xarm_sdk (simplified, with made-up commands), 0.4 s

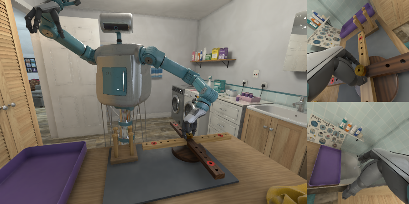R 469 -57 570, 0 0 -100, 100 0 0, 96, tips 15 -12 123, 21 106 124, 4 106 125. L 274 541 104, 0 0 -100, -82 57 0, 26, tips 15 -19 125, 15 -74 125, 7 -45 64. Base. Camera 913 590 431, -91 -34 -25, -35 94 0
right.set_servo_cartesian([469.1, -57.3, 570.3, -179.9, -0.1, 90.0])
right.set_gripper_position(850)
right.move_thumb(15.0, -12.0, 123.1)
right.move_index(21.2, 105.6, 124.3)
right.move_middle(4.0, 106.3, 125.3)
left.set_servo_cartesian([274.0, 540.8, 103.6, 180.0, 0.1, -124.6])
left.set_gripper_position(226)
left.move_thumb(14.8, -18.8, 124.6)
left.move_index(14.6, -74.1, 125.4)
left.move_middle(6.5, -44.6, 63.7)
base.move(0.0, 0.0, 0.0)

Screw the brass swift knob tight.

right.set_servo_cartesian([469.0, -57.3, 570.1, -180.0, 0.0, 90.0])
left.set_servo_cartesian([274.1, 540.5, 105.1, 180.5, 0.0, -75.4])
left.set_gripper_position(227)
left.move_thumb(14.8, -18.1, 124.6)
left.move_index(14.7, -74.6, 125.4)
left.move_middle(6.5, -43.9, 72.9)
base.move(0.1, -0.1, 0.0)
